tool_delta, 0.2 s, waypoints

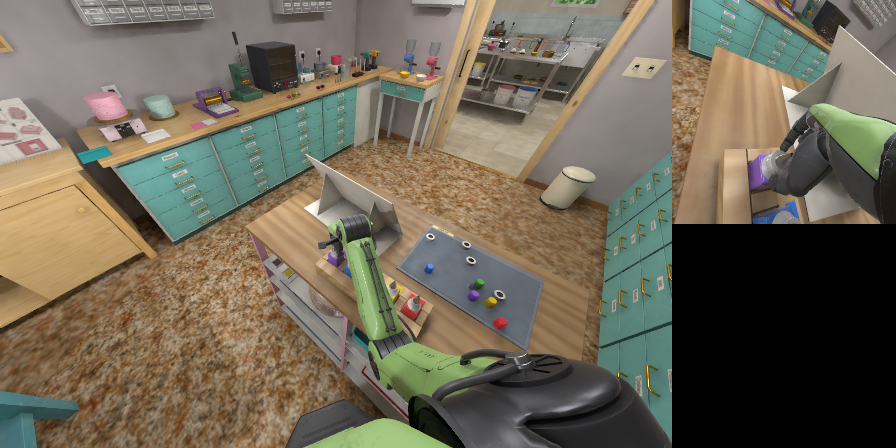R 1 594 464, 0 100 0, -27 0 96, 22, tips 15 21 124, 18 72 125, 7 44 70, -11 42 62. Base. Head -17 46. Camera 709, 0 72 70, 100 0 0

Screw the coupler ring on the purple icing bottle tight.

R500500500500500500493t483506500i515493500m500500500r500500500 B500500500
